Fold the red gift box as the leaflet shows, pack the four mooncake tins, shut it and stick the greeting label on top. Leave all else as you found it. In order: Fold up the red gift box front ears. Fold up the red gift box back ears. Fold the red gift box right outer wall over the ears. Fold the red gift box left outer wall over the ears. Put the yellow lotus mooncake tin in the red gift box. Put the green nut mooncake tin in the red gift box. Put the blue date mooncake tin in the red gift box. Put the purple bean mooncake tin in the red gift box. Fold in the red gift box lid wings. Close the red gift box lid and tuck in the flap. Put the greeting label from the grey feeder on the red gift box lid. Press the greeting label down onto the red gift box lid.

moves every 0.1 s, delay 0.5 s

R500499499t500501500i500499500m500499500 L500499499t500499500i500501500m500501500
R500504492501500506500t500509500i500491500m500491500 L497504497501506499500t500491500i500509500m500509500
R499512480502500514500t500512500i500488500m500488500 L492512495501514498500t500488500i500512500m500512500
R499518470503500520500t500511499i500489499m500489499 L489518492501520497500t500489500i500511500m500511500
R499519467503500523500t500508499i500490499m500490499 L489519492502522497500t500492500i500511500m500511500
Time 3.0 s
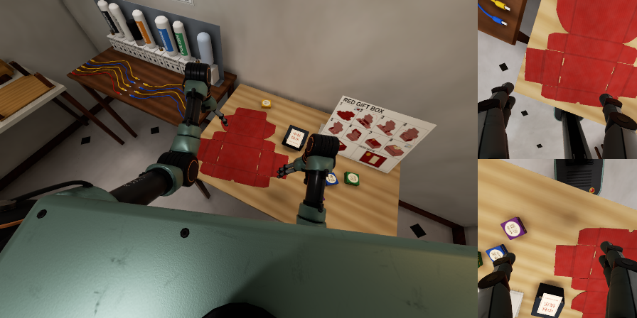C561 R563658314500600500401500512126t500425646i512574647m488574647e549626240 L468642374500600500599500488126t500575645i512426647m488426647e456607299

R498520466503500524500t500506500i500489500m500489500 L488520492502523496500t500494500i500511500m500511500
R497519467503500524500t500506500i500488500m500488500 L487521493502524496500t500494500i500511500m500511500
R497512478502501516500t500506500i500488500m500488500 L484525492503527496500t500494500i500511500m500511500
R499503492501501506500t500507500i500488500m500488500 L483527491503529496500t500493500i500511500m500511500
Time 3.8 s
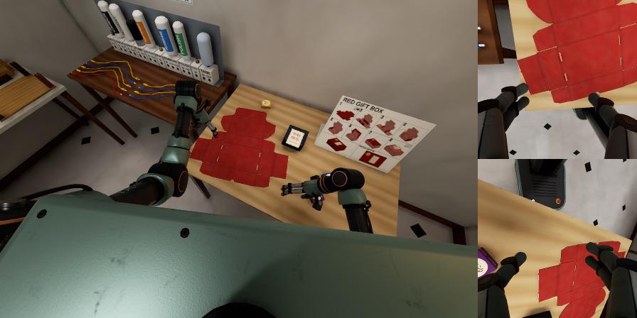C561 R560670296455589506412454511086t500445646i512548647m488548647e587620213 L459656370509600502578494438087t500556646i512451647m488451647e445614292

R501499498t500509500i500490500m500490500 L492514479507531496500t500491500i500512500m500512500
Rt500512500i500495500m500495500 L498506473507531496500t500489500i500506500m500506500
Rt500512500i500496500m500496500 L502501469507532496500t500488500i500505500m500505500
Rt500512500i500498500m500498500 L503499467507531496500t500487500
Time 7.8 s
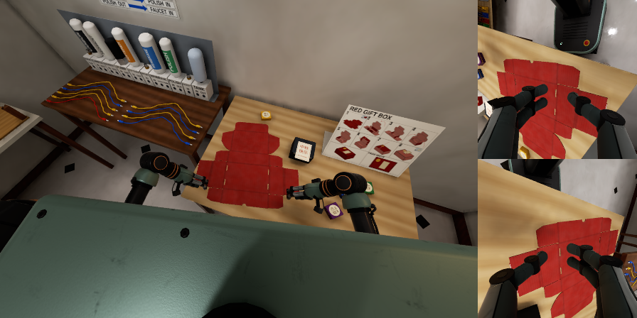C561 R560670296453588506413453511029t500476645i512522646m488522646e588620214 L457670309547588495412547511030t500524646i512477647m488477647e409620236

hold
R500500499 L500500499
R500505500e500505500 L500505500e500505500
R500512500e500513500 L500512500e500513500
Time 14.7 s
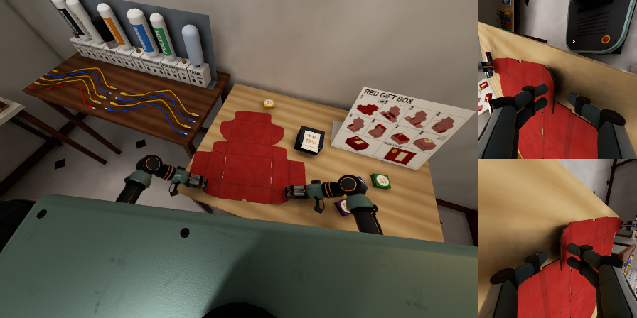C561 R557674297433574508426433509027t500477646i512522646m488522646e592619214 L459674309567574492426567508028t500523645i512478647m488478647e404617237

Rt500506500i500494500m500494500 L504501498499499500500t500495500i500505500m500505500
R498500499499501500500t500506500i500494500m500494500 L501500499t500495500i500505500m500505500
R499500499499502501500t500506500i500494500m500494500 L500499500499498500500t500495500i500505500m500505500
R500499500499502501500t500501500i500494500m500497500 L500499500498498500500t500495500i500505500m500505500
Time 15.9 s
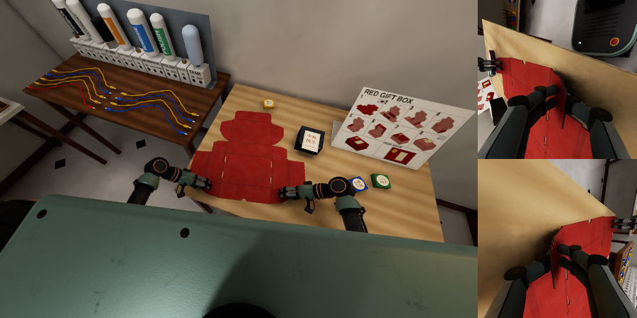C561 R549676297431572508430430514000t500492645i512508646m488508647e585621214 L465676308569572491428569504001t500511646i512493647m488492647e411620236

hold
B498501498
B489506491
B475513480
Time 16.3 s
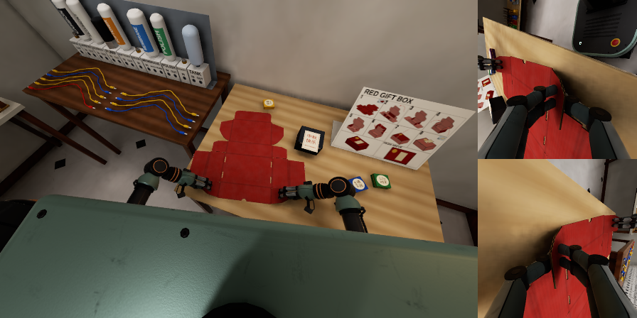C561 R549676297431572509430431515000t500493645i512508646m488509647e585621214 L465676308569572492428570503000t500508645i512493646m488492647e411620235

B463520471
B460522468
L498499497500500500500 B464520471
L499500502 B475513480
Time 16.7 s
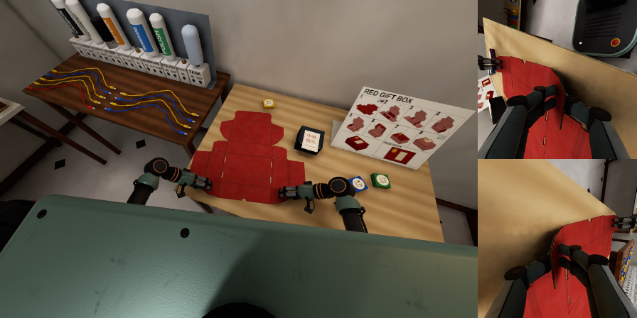C562 R549676297431572509430430515000t500493645i512508646m488509647e584621213 L465676307569572491428569503000t500508645i512493646m488492646e410620234

hold
hold
hold
hold
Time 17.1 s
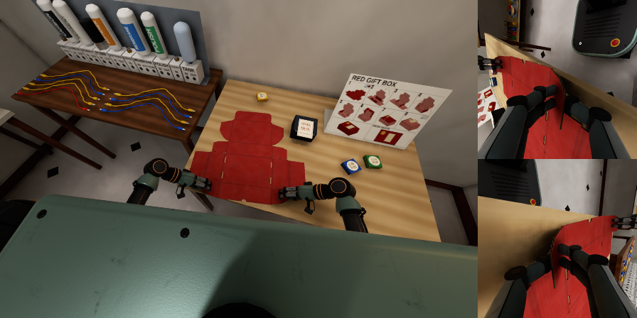C561 R549675297431572509430430515000t500493645i512508646m488509647e586621218 L465675308569572492428570503000t500508645i512493646m488492646e412620237

hold
hold
L499499498
hold
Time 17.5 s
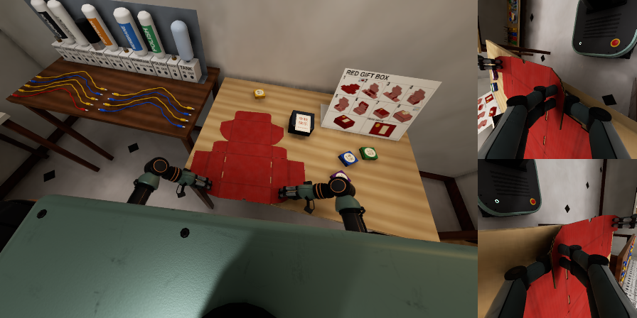C561 R549676297431572509430430515000t500493645i512508646m488509647e584621213 L465676308569572491428570502000t500508645i512493646m488492646e410620235

hold
hold
R501497501491510503500 L500497501491490499500
R502495503483519506500 L499495503482481498500
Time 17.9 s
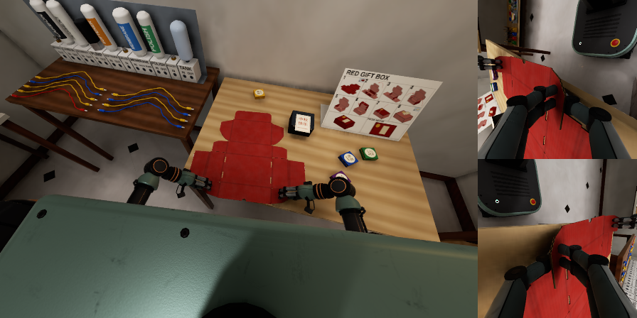C561 R550675298431572509430431515000t500493645i512508646m488509647e585621214 L465676308569572491428570503000t500508645i512493646m488492646e411620236

R503495504479523507500 L499495505478477498500
R503495505479523507500i500492496m500484493 L499495506478477499500i500508496m500515493
R503495506478523507500 L499495506477477499500
R503495506477522507500i500494497m500481491 L499495507477478498500i500505498m500519492
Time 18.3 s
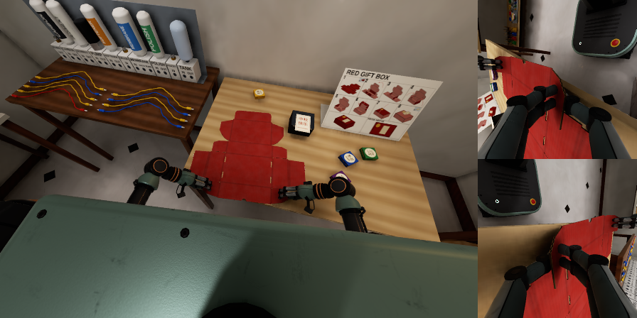C561 R549675298430571509432430522000t500493645i512507646m488509647e585621214 L465675308570571491429570495000t500508645i512494646m488492647e410620236

R503496507477522507500i500495498m500482492 L499496508476478498500
R502497507477522507500i500496499 L499496508476478499500i500504499m500519492
R502497507477522507500 L499498507475478499500i500503499m500521490
R503498507476522508500i500498500m500478490 L499499507475478498500
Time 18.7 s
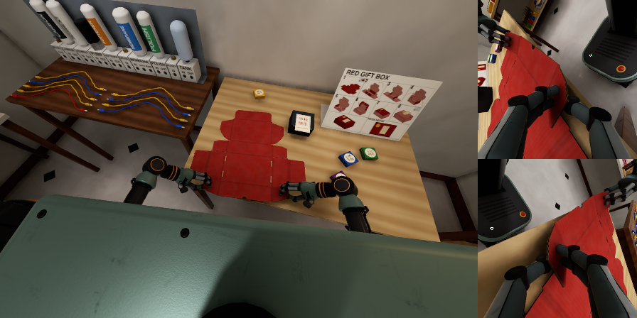C561 R550673300426566511453437562000t500493645i512505645m488513648e588621215 L465673310574566493439563451000t500508645i512496645m488488648e408620238

R502499507475522508500m500476489 L500499507474478498500m500523489
R502500507476521508500 L500499507474479499500
R501500506476520508500 L500500506474480499500
R501500505475520507500 L500501506475481499500
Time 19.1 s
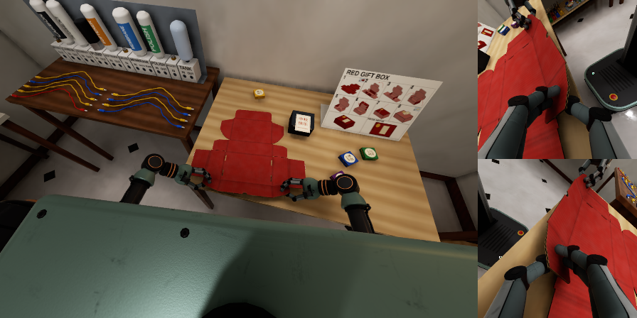C561 R551672303423563513479456587000t500493645i512504644m488514649e589620217 L465672314578563494458544420000t500508645i512497645m488486649e408619240

R501500505474520506500 L500501505474481499500t500485493i500502500
R501500504474519506500 L500500504474481500500
R501500503475518506500 L500500503473481500500
R501499503474518506500 L500500503473482501500
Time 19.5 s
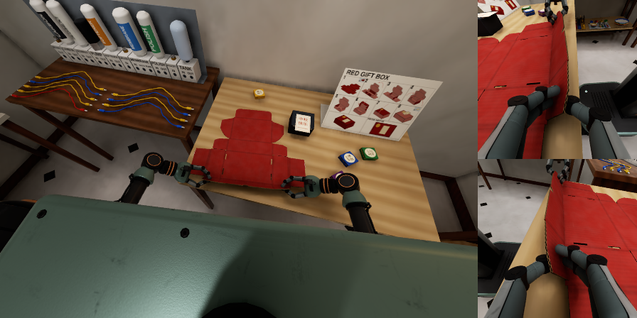C561 R552672306420558516512489599000t500493645i512504645m488514649e590621220 L464671317581558496487510401000t500508645i512496645m488487648e407620242

R501499502473518506500 L499500502473482501500
R501500502473518506500 L499501502473482501500
R501501503473518505500 L499502502472482501500
R501501504473518505500 L500504503472483502500
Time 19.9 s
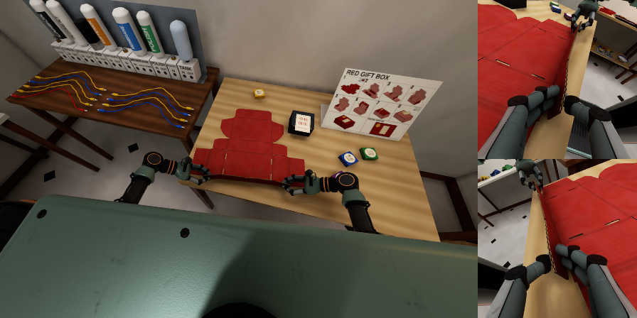C561 R553672309418555517540532586000t500493645i512505645m488512648e590621222 L465672319584555497518468407000t500508645i512495645m488489648e408620244

R500502505472518505500i500499500m500480490 L500505504471482502500
R500503505473517504500 L500505503472483502500i500500501m500519491
R500503504478514503500m500479490 L502504503478486502500i500508496
R499501504485510502500 L502501503485490502500
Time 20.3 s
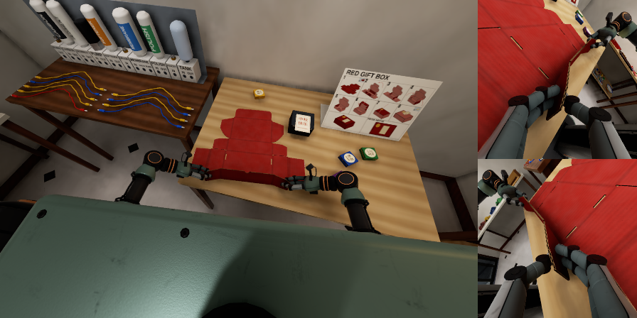C561 R552672311418554518554564554000t500492645i512504645m488513648e589621224 L466671322584554498539436434000t500509645i512496645m488489648e409621246

R499500501496503499500 L501500501497497502500
R499499498507495496500m500481491 L501500498508505503500
R499498496515488493500 L500499496517512503500
R499498494521483491500m500480490 L500498494522517504500
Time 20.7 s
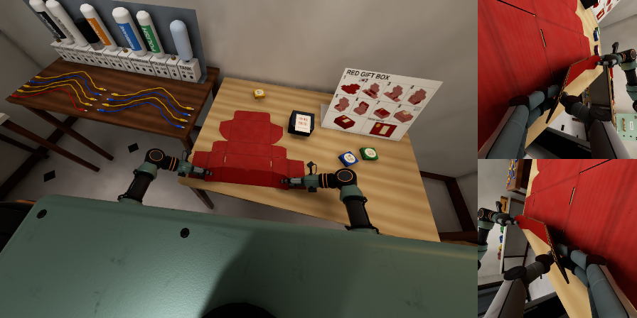C561 R553672313418555517558581514000t500492645i512505646m488511647e588622226 L466672324583555497552419472000t500509646i512497646m488490647e411621248

R499497493524481490500 L499497492526519505500
R500497492524481489500i500496498 L499497492526520505500
R500497493522480489500 L499497493524521505500i500510495m500515492
R500498495520478488500t500513493i500493497 L499498495523522506500
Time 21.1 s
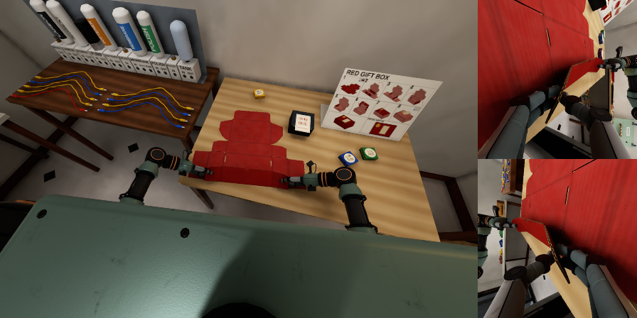C561 R553672313421559516561576522000t500492645i512505646m488511647e588622226 L466672324581558497554423464000t500509646i512497645m488490647e411621248

R500499496519477488500 L499499496522523508500
R500498497519478488500 L499499496521523508500
R499498497518477487500 L500498496521523508500
R499498497517477487500 L500498497520523508500
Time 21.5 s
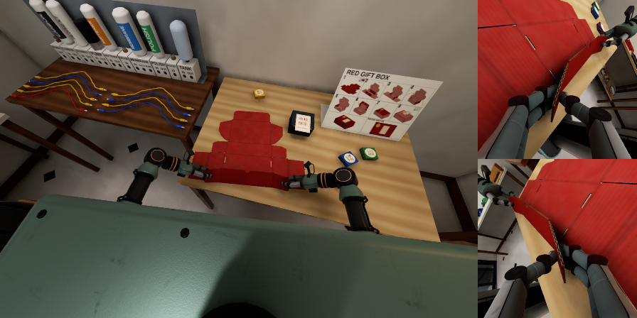C561 R552672310426565515559552562000t500494644i512508647m488510646e588622223 L466672321576565497542447426000t500509645i512495645m488492646e411621245

R499498500516475488500 L501498500519524508500
R498499502515474488500 L502499503518526508500i500512494m500513493
R498498506515474489500 L503499505517527508500
R497498507514473490500 L505499506515527507500
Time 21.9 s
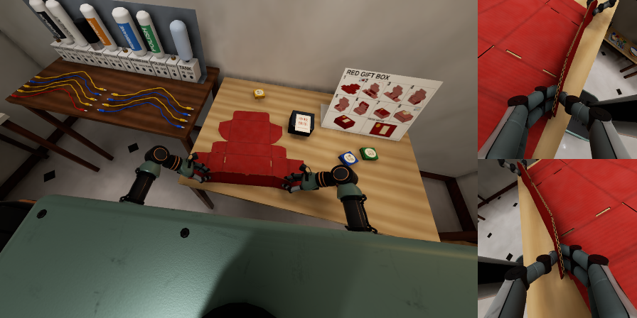C561 R552672309433573512543525587000t500494644i512508647m488509646e586623223 L465672320568573495520475405000t500509645i512495645m488493646e412622244

R495499510512472492500 L507500508514528505500
R493499513511471494500 L508500511513529503500
R492499514511470495500t500512494i500491496m500483491 L509501512512530502500
R491499513512470496500 L510502511513529501500
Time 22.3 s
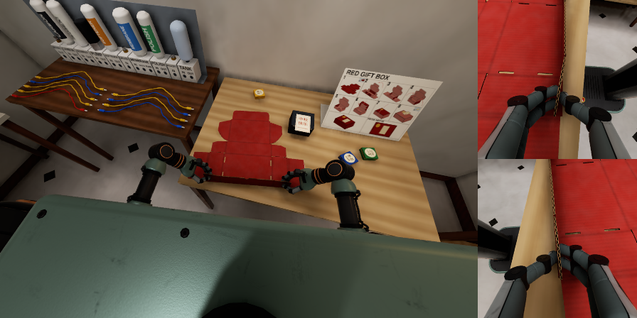C561 R552671310444583507504494600000t500494644i512508647m488509646e579625227 L465671321556583493479506402000t500509645i512495645m488493646e419624246

R490499511515471497500 L511502509515528499500
R489500508517473499500 L511502506516528497500
R488500507517473500500 L512502504517527496500
R487499507517473500500 L512502503518526496500t500486493i500515493m500513494
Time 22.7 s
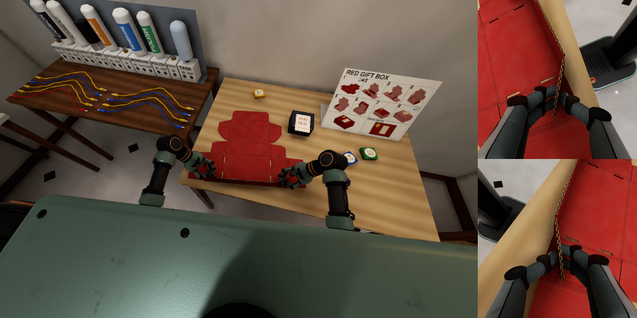C561 R551671315451587500462479590000t500494644i512508647m488508646e571627236 L468671325548587488441521422000t500509645i512495645m488493646e429626254

R487499506520474499500 L512502502520526497500
R488500503522476498500 L511502500521525497500
R488500500522477498500 L510502498522523497500t500488495i500517492
R488499499523477498500t500511495i500488496 L510502497523523496500
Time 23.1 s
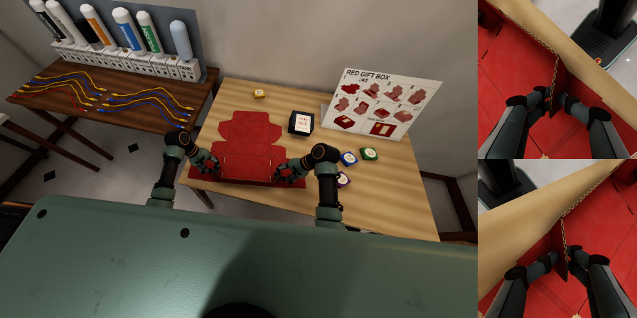C561 R547671319453588499430463561000t500494644i512509647m488508646e565627241 L473671328546588488417537458000t500508644i512493646m488493646e436627257

R488500499524477498500 L510502497524523496500
R489500499524478498500 L510503497523522497500
R488500498524479497500 L510503496524521498500t500490496i500519491m500515492
R488500497524480496500 L510502494525521499500
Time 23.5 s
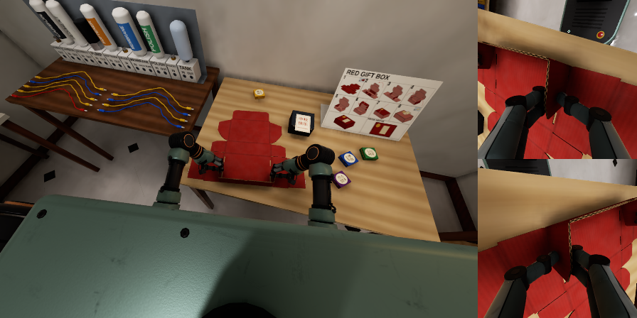C561 R542671320454589508413454518000t500494644i512510647m488509646e559627237 L478671328546589497412547503000t500506643i512492646m488492647e440627252

R488500495525480494500 L510502492525520500500
R489500495524481494500 L510502492524519500500
R493500497515489496500 L506502495516511499500
R496502499506496499500t500509497i500489495m500481490 L503503498506504499500
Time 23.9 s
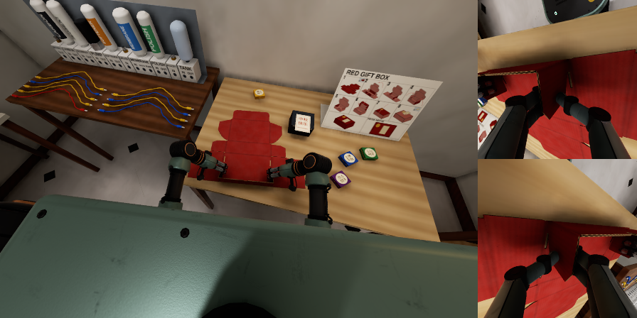C561 R539671321453586521412457478000t500495644i512509647m488509647e556627232 L481671328550586508420543542000t500506643i512492646m488491647e442628246

Lt500491497i500515493m500517492
hold
L502505502
R499503502500501501500t500507498i500492497m500485493 L501505502499498499500t500494498i500512495m500513494
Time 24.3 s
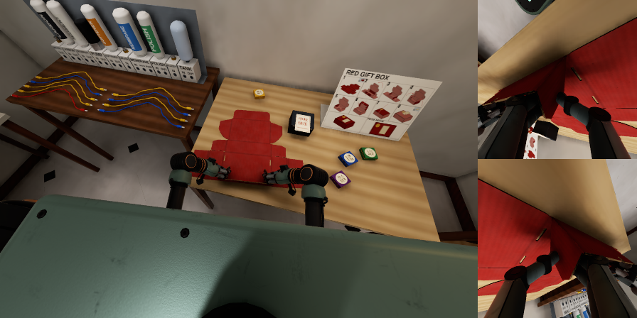C561 R534671320453581536421479443000t500495643i512509647m488509647e550626221 L485670326555580523437521575000t500506643i512493646m488491647e445626234

R503503504492508504500t500502499i500497499m500495498 L498504504490491498500t500498499i500504498m500505498
R507502505482515507500t500499500i500501500m500501500 L495504506481484498500t500501500i500499500m500499500
R509501505477519508500t500498500i500502500m500502500 L492503507476481498500t500502500i500498500m500498500
R511499503477520507500t500497500i500503499m500503499 L490500506475480498500t500503500i500497500m500498499
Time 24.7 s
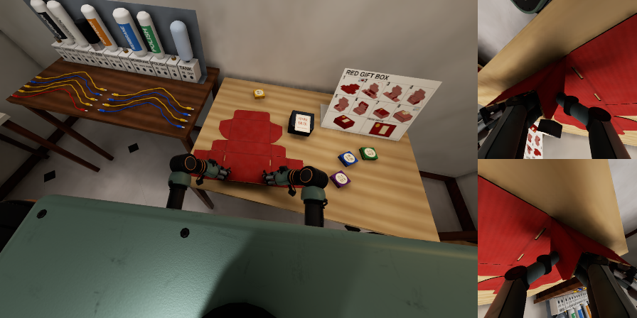C561 R534671320453581536421479442000t500495644i512509647m488509647e550626221 L485670326555580523438521576000t500506643i512492646m488491647e445626234

R510498501478521506500t500496500i500504499m500503499 L490498503476479498500t500504500i500496500m500497499
R510497499478521505500t500485501i500512499m500511499 L490497501477478500500t500515501i500488500m500489499
R510497498478522505500t500481501m500510500 L490497500478478501500t500518501
R510497498479521504500t500485501 L491497500479479501500t500515501
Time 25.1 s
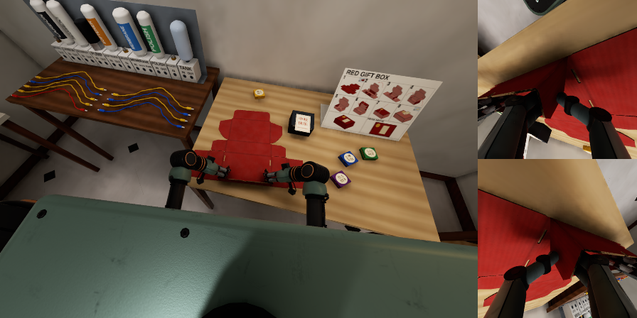C561 R537671320452584526415462465001t500493644i512511648m488512648e554627226 L483671327552584515426537556001t500507643i512490647m488488648e443627239

R508493497482519503500t500495501i500503500 L492493499481481501500t500505501i500496500
R508486497486515502500t500501501 L492486499485485501500t500500501
R507478497491510501500t500502500 L492478499491489501500t500497501
R506471497495507501500 L493471499495493501500t500498500
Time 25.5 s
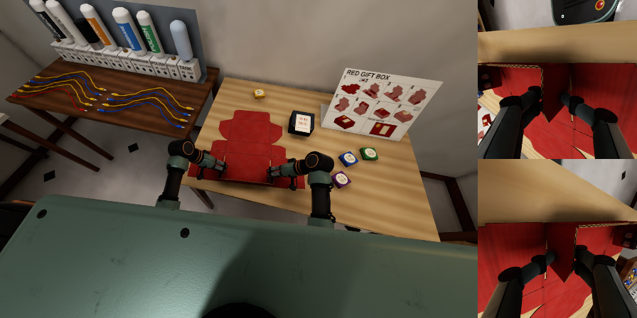C561 R541670320451586515413451501017t500484644i512518647m488518646e559628232 L479671328551586503415549520017t500517644i512483646m488482647e440628247

R505469497497506501500 L494470498497495500500
R505470497496507501500 L494471499496494500500
R504476498492514501500 L491484501492486501500
R501483500487522503500 L488498504487478502500
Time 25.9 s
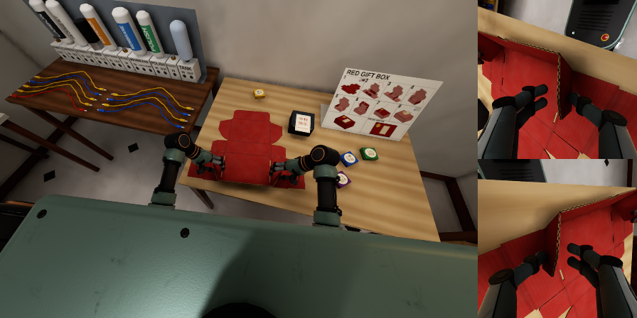C561 R545665319450587506420452536030t500475646i512523647m488523647e565627237 L475665327550587494414548484031t500525646i512477646m488477647e435627253

R499489501485526504500 L486506505484474502500
R497493502484527504500 L486506505483473502500
R495499505484527504500 L487506504484474502500
R494503508483527504500 L486506505484473502500
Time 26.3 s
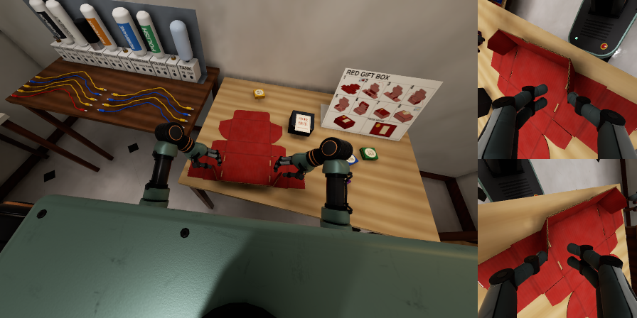C561 R547653318450586506427454551030t500476645i512523647m488523647e569627239 L472654328549587494416545469030t500524645i512477646m488477647e430626256

R494506509484526504500 L487506505485473502500
R493507509483527504500 L487506505484473503500
R493507509483527503500 L487505505484473503500
R493506509484526503500 L487505505485473503500
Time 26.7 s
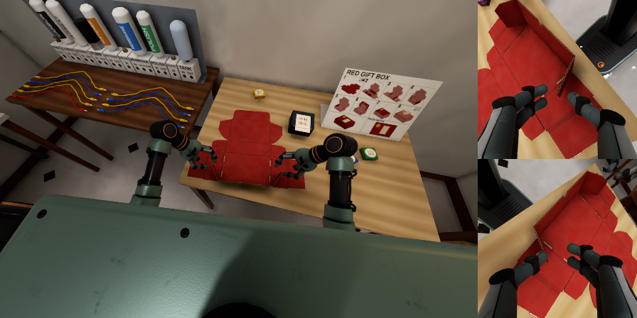C561 R546650320448585507457467584030t500476645i512523647m488523647e570627241 L466657330549587492435530430030t500524645i512477646m488477647e424625258

R493506509483527504500 L486506504485473503500
R493506508483526504500 L487505504485473502500
R493507509483526504500 L487505504485473502500
R493507509483526503500 L487505505485473503500
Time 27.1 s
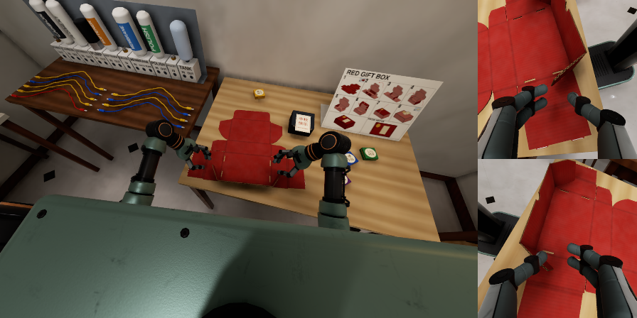C561 R543653324446584506494489599030t500476645i512523647m488523647e566626244 L461660333549587491468509406030t500524645i512477646m488477647e419623260

R494507509482526503500 L487506505484473503500
R494506509482526504500 L487505505485473503500
R493506509482526504500 L487505504485472503500
R493506509483525503500 L488505504485473502500
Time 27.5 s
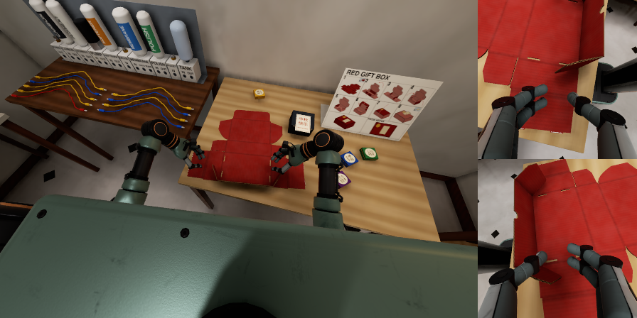C561 R540656328444582507532514594030t500476645i512523647m488523647e564626247 L455663335550586491507486401030t500524645i512477646m488477647e414621262

R493507509482526503500 L488505504485473502500
R493507509482526504500 L488505504486473503500
R494506509482525504500 L488505504486473503500
R494506509482524504500 L487505504486472502500
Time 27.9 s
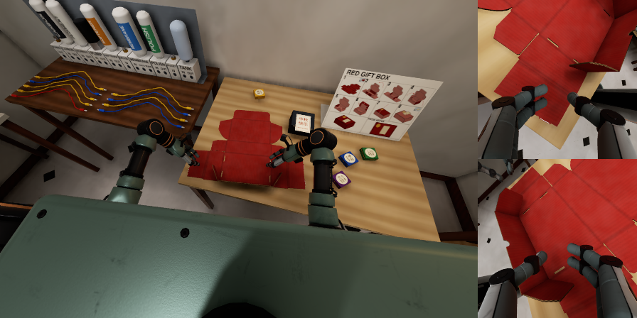C561 R537659332442581507559537572030t500476645i512523647m488523647e562626250 L450665337549587491541468415030t500524645i512477646m488477647e412620263

R494508508483523503500 L487505504486472502500
R495511507485520502500 L489505504486475502500
R497518504491513502500 L493502503492485502500
R499524501496506501500 L498500500497495501500
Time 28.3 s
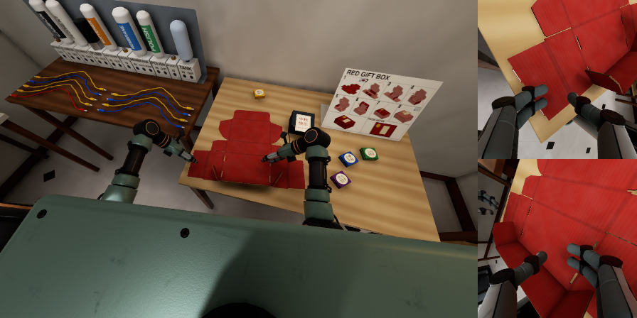C561 R534663337440580507578556527030t500476645i512523647m488523647e559625254 L444668339550586492574453452030t500524645i512477646m488477647e408618264

R501525499 L501499498500499500500
R501520499
R501516499
R501512499
